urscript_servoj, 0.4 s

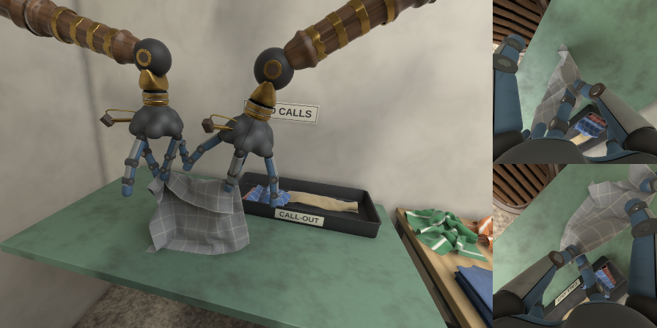R joints 33 102 -124 128 77 -39 91, 482 -29 216, -2 29 -96, 100 8 0, 0, tips 0 -7 182, 115 0 177, 0 13 183, -116 0 177. L joints 49 88 -113 130 73 -75 -12, 485 168 212, 0 0 -100, 10 100 0, 0, tips 0 11 182, 115 0 177, 1 -8 183, -115 0 177. Torso joints 478. Base. Camera -42 -196 485, 90 22 -36, 26 -96 6
servoj([0.5716, 1.7833, -2.1636, 2.2310, 1.3482, -0.6803, 1.5902]) # right
rq_move(255) # right
set_thumb([0.000, -0.007, 0.182]) # right
set_index([0.115, 0.000, 0.177]) # right
set_middle([0.000, 0.013, 0.183]) # right
set_ring([-0.116, 0.000, 0.177]) # right
servoj([0.8588, 1.5280, -1.9736, 2.2763, 1.2663, -1.3013, -0.2013]) # left
rq_move(255) # left
set_thumb([0.000, 0.011, 0.182]) # left
set_index([0.115, 0.000, 0.177]) # left
set_middle([0.001, -0.008, 0.183]) # left
set_ring([-0.115, 0.000, 0.177]) # left
set_torso([0.478])
set_base([0.000, 0.000, 0.0000])

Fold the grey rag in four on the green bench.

servoj([0.5494, 1.7391, -2.2020, 2.1362, 1.3472, -0.6683, 1.5579]) # right
set_thumb([0.000, 0.008, 0.174]) # right
set_index([0.116, 0.000, 0.177]) # right
set_middle([0.000, -0.012, 0.169]) # right
set_ring([-0.115, 0.000, 0.177]) # right
servoj([0.8288, 1.4884, -1.9877, 2.1627, 1.2535, -1.2761, -0.2406]) # left
set_thumb([0.000, -0.008, 0.172]) # left
set_index([0.116, 0.000, 0.177]) # left
set_middle([0.000, 0.016, 0.170]) # left
set_ring([-0.116, 0.000, 0.177]) # left
set_torso([0.477])
set_base([0.000, 0.000, -0.0005])
